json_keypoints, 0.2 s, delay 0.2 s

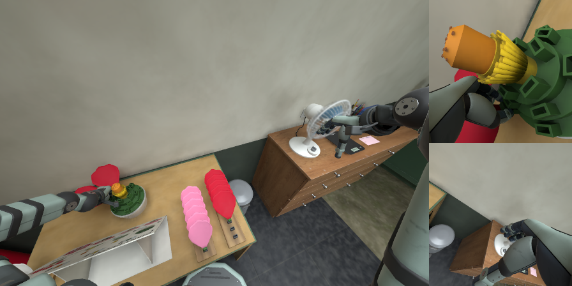R 454 -330 521, 0 0 -100, 100 0 0, 81, tips 13 -10 103, 18 89 104, 3 90 105, -11 90 102. L 420 534 129, -7 22 -97, -96 -27 1, 4, tips 12 -28 104, 13 -52 105, 6 -38 53, -8 -36 47. Base. Camera 135 5 825, 71 2 -71, 3 -100 0
{"right": {"points": [454.0, -330.1, 641.1, 403.5, -330.3, 521.2, 504.1, -330.3, 521.0], "thumb": [12.5, -10.3, 103.3], "index": [17.8, 89.0, 104.3], "middle": [3.3, 89.6, 105.3], "ring": [-10.6, 89.9, 102.2]}, "left": {"points": [429.2, 506.8, 246.0, 408.8, 530.3, 129.5, 431.8, 536.9, 129.2], "thumb": [12.4, -28.1, 103.8], "index": [13.0, -51.6, 104.8], "middle": [5.5, -37.8, 53.1], "ring": [-8.2, -35.7, 46.5]}, "base": [0.0, 0.0, 0.000]}

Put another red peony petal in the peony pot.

{"right": {"points": [454.3, -330.6, 640.8, 403.8, -330.6, 520.9, 504.4, -330.6, 520.7]}, "left": {"points": [429.4, 506.7, 245.6, 408.4, 530.0, 129.1, 432.8, 536.9, 128.8], "thumb": [12.3, -26.7, 103.8], "index": [13.0, -52.6, 104.8], "middle": [5.5, -37.9, 53.0], "ring": [-8.1, -35.8, 46.4]}}
